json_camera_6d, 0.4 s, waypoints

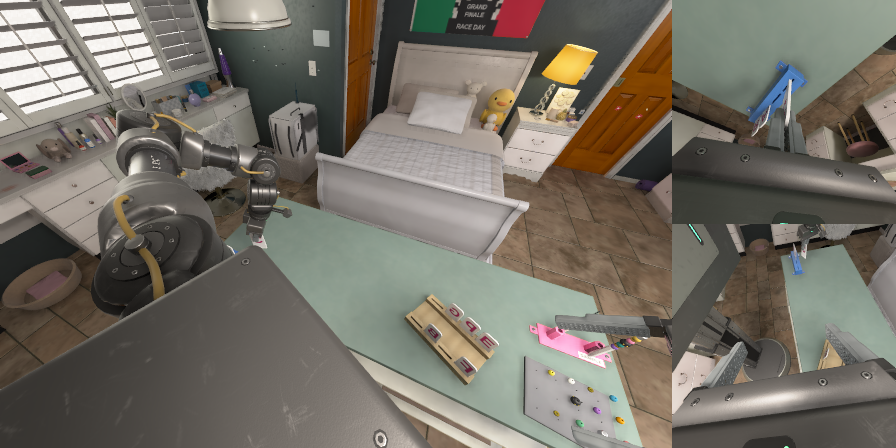R 278 171 265, -68 19 71, 40 -71 57, 110. L -274 46 795, -31 65 69, -2 72 -69, 3. Base. Camera 796, 0 -69 -72
{"right": {"position": [0.278, 0.171, 0.265], "rotation": [-0.615, -0.674, -0.410, 0.401, -0.715, 0.573], "gripper": 0.110}, "left": {"position": [-0.274, 0.046, 0.795], "rotation": [0.949, 0.227, 0.218, -0.015, 0.724, -0.689], "gripper": 0.003}, "base": [0.000, 0.000, 0.000]}

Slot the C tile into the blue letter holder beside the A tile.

{"right": {"position": [0.278, 0.172, 0.265], "rotation": [-0.615, -0.674, -0.410, 0.401, -0.715, 0.573], "gripper": 0.110}, "left": {"position": [-0.364, 0.056, 0.824], "rotation": [0.897, 0.441, 0.021, -0.324, 0.689, -0.648], "gripper": 0.000}, "base": [0.000, 0.000, 0.000]}
